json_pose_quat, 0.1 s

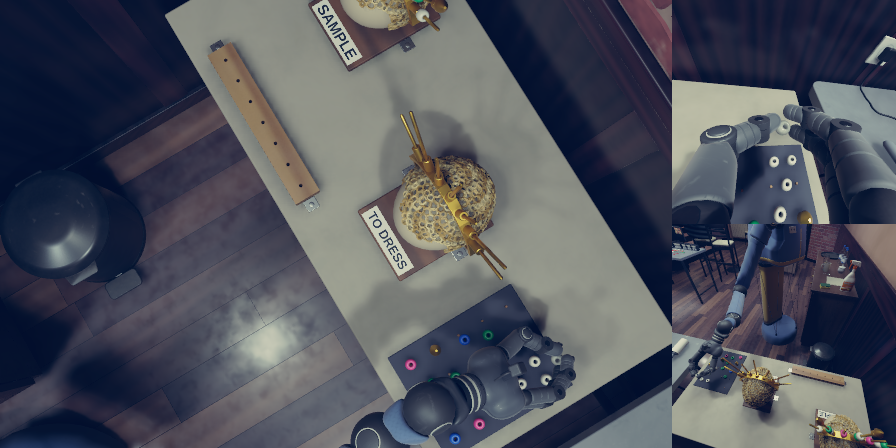R 476 -1098 132, 22 -84 -49, -92 -34 17, 6, tips 0 -16 175, 15 8 175, -15 17 178. Base. Camera 574 -758 1520, 9 1 -100, -2 -100 -1
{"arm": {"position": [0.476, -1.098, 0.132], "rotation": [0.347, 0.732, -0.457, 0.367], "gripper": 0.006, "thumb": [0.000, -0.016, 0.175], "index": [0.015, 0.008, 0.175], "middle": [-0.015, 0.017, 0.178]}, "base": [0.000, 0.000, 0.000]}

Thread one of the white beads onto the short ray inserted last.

{"arm": {"position": [0.472, -1.079, 0.156], "rotation": [0.285, 0.728, -0.449, 0.434], "gripper": 0.000, "thumb": [0.000, -0.008, 0.172], "middle": [-0.015, 0.006, 0.174]}}
